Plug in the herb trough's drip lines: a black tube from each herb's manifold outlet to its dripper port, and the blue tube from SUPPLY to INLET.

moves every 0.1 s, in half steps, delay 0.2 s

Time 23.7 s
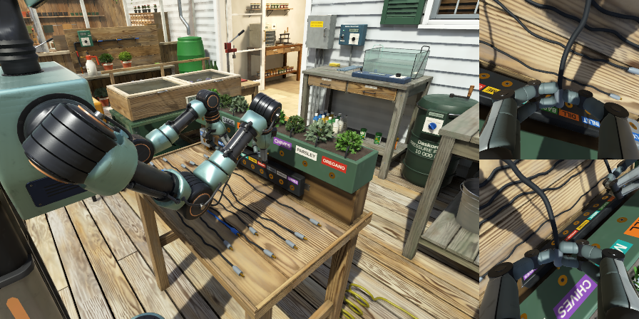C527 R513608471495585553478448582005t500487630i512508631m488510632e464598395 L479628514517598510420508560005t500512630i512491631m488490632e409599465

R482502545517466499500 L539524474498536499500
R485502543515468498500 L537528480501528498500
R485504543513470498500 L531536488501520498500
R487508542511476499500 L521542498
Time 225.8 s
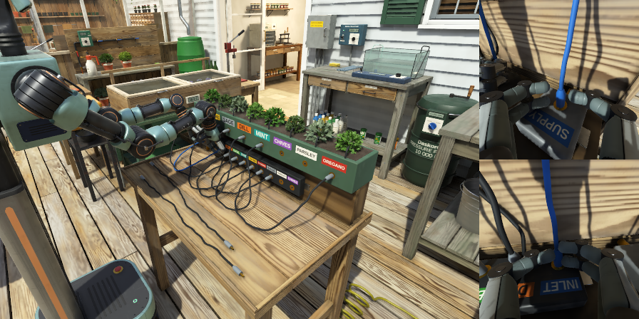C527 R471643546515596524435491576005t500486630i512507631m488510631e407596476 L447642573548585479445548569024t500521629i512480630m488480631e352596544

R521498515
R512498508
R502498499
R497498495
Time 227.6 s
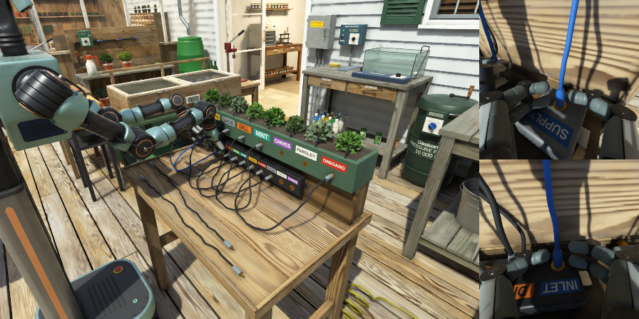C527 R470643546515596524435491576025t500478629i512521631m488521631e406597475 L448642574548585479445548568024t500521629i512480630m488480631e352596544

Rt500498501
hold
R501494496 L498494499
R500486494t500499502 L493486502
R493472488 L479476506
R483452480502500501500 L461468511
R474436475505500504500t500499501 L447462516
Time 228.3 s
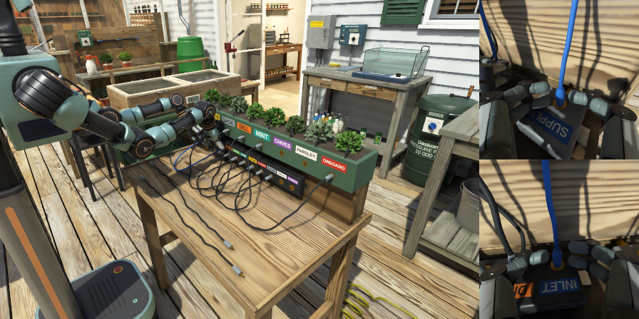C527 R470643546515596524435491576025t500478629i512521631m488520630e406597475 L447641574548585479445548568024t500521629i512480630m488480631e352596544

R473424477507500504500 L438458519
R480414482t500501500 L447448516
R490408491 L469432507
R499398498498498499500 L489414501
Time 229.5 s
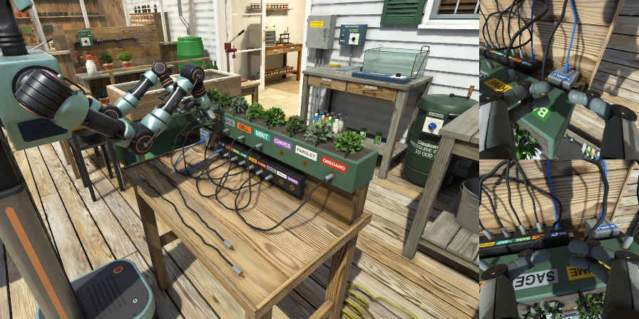C527 R465603536519594529443487581025t500479629i512520631m488522631e405596478 L431603580547586481442547567024t500521629i512480630m488480631e350595549

R502518432503538497500 L451518502499462510500
R502518432501538496500 L451518502500462506500
R502518430501540496500 L451518502503462505500
R502516432502538499500 L452518500503462505500
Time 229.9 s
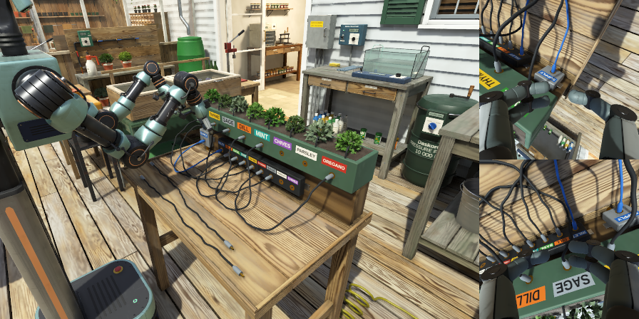C527 R466607522529592527465483592025t500478629i512520631m488520631e400604470 L422605580545589491425543551024t500521629i512480630m488480631e346601545

R502516430504538499500 L452518500503462505500
R502516430506538500500 L452518500501462504500
R502516430508538500500 L452518500498462501500
R502516430510536501500 L449520502494462500500
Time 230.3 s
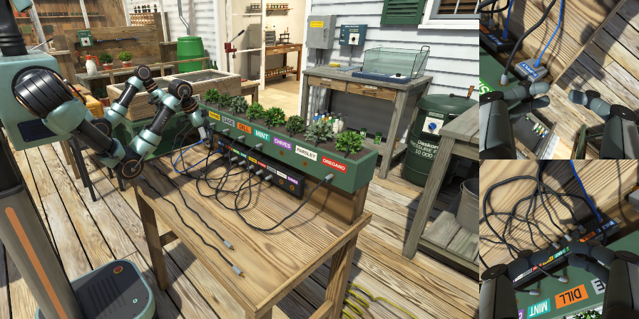C527 R467611506537591519495481598025t500478629i512520631m488520631e397612458 L411610581543590506412540526024t500521629i512480630m488480631e340608536

R502518430510536501500 L449520503494462500500
R502518430510536501500 L449518503493464502500
R503516428511538503500 L449518502495462503500
R503516428510538507500 L449520503495462503500
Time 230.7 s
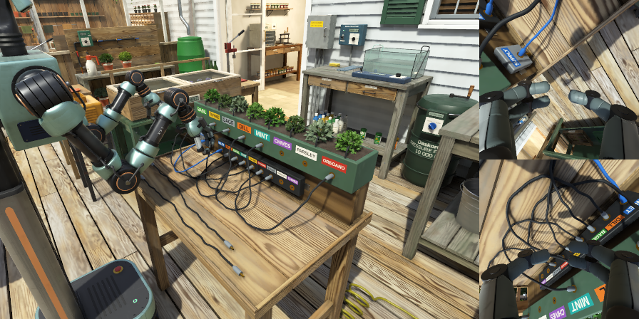C527 R468614493541590516518475595025t500478629i512520631m488520631e398615446 L402613582540591513408540503024t500521629i512480630m488480631e334612533

R504516430510536509500 L449520502497462503500
R504516432507536511500 L449520503499462504500
R505514435507536512500 L448520501499462504500
R504514437504536514500 L447520503499462504500
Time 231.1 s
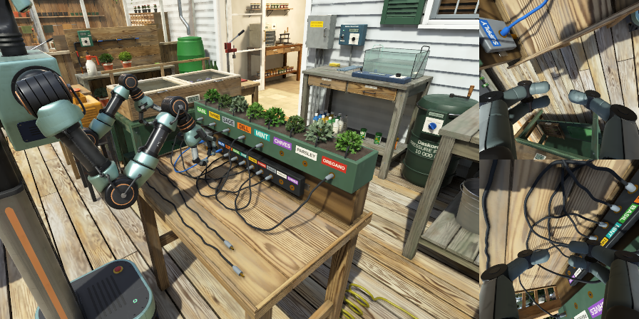C527 R469618477541591511546469583025t500478629i512520631m488520631e406614420 L390618583533592521411538473024t500521629i512480630m488480631e326616528

R504514437502536515500 L444522504498462506500
R502510451500530513500 L446522505500462506500
R501504469500520508500 L447520503500462506500
R498502485501510504500 L451520502500464506500
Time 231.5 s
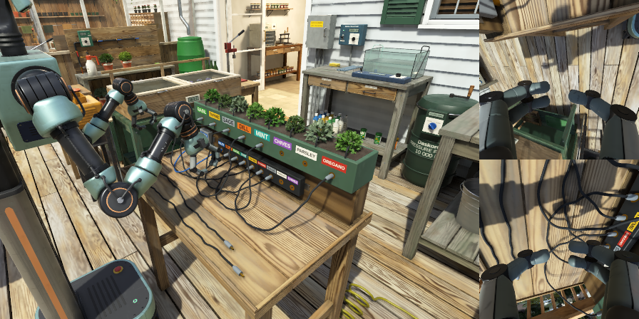C527 R470621465535594505565472570025t500478629i512520631m488520631e412609407 L381622583525593527419535453024t500521629i512480630m488480631e322618525

L459516504500470506500
L470510503501480504500
hold
hold
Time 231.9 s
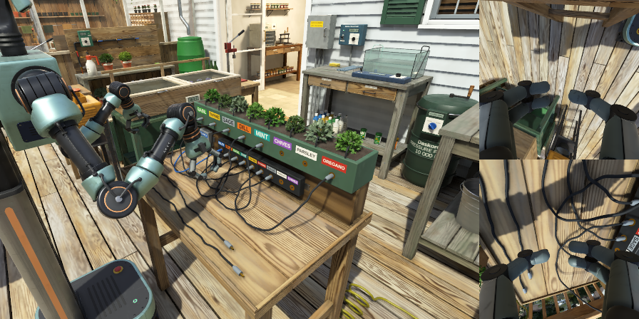C527 R470622461531595502573475564025t500478629i512520631m488520631e414605401 L371626584514594532432532434024t500521629i512480630m488480631e317619521

hold
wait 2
L498500501
hold
L499500502
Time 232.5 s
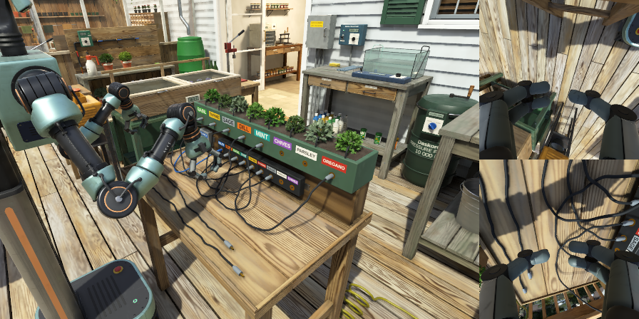C527 R470622461531595502573475564025t500478629i512520631m488520631e414606402 L369627584511594533434532432024t500521629i512480630m488480631e317619521

hold
hold
hold
B500496500
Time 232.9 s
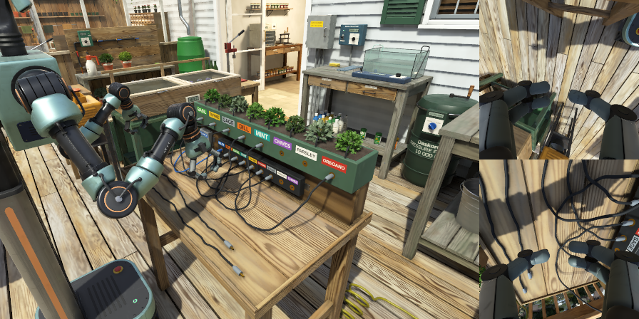C527 R470622461531595502573475564025t500478629i512520631m488520631e414606402 L370627585512594533434532432024t500521629i512480630m488480631e316619521

B500487500
R499498498 B500472500
L502496494 B500458500
B500446500
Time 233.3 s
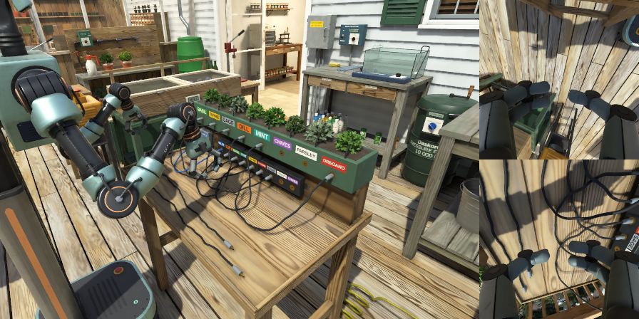C527 R471622459532595502573475564025t500478629i512520631m488520631e415606400 L371628583512594532434532432024t500521629i512480630m488480631e318619520

B500439500
B500435501
B500437501
B500445500
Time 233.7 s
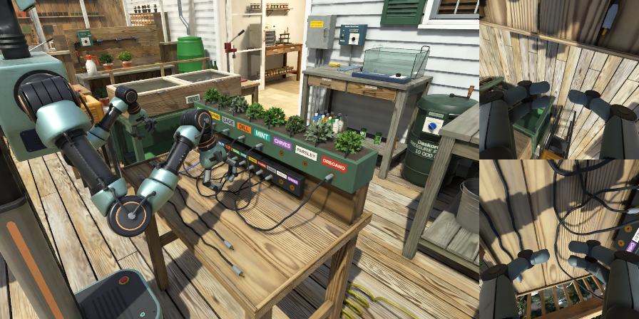C527 R489622438531595502573475564025t500478629i512520631m488520631e432605379 L388627562512594533434532432024t500521629i512480630m488480631e335619499

B500454500
B500466500
B500480500
hold
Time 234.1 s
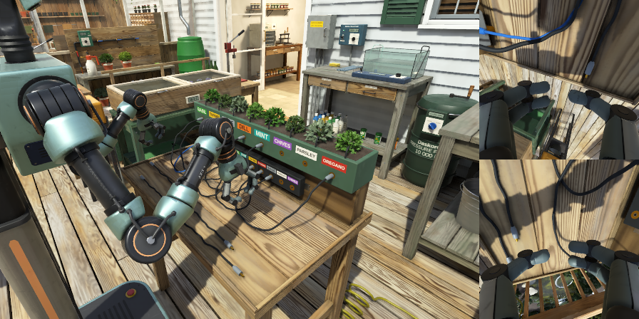C527 R502623422531595502573475564025t500478629i512520631m488520631e445606364 L401627546511594533434532432024t500521629i512480630m488480631e347620484

hold
hold
R498498499
hold
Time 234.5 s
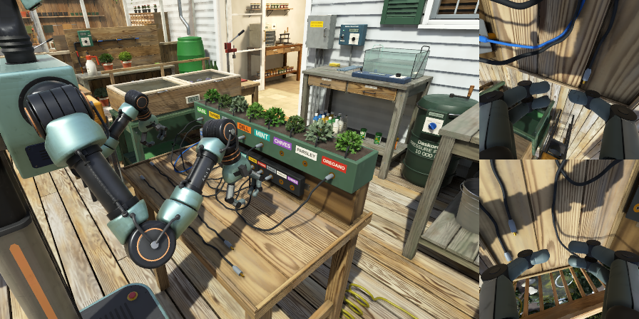C527 R502622422531595502573475564025t500478629i512520631m488520631e446606363 L401627546511594533434532432024t500521629i512480630m488480631e348620483

hold
hold
hold
hold
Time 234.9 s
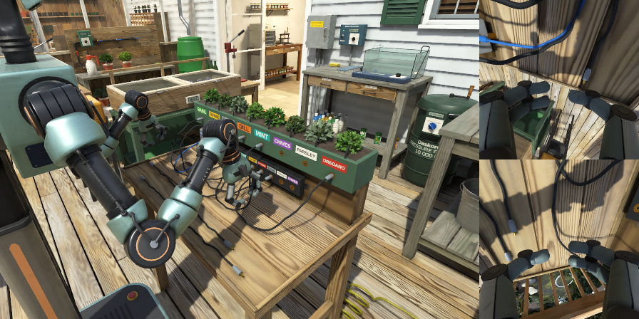C527 R502623421531595502573475564025t500478629i512520631m488520631e446605362 L402627545511594533434532432024t500521629i512480630m488480631e348619482

R486506492498500501500 L493506496499500502500
R470520481496502505500 L486514490499500504500
R449536468493502508500 L475528480496498507500
R435548458490504512500 L466540473493498508500
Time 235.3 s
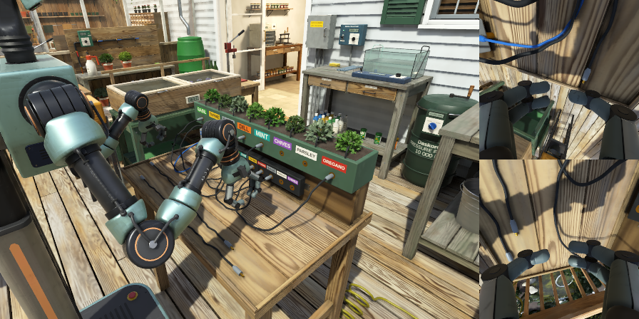C527 R501624421530595501573476564025t500478629i512520631m488520631e446605362 L401628545511594532434531432024t500521629i512480630m488480631e348620482

R432558455488504513500 L465548477490496512500
R441560459488504513500 L473548486492496514500
R462554472488504511500 L483540495493498515500
R482542484491502510500 L492530500495498511500
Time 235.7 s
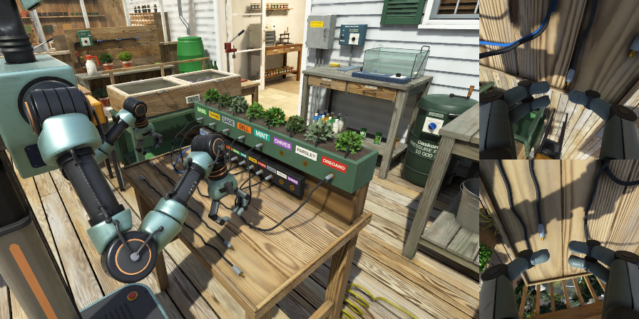C527 R489634412523597494576486563025t500478629i512520631m488520631e439605353 L395636540504596528433523429024t500521629i512480630m488480631e343620477

R493522494
L498504501499500502500
hold
hold
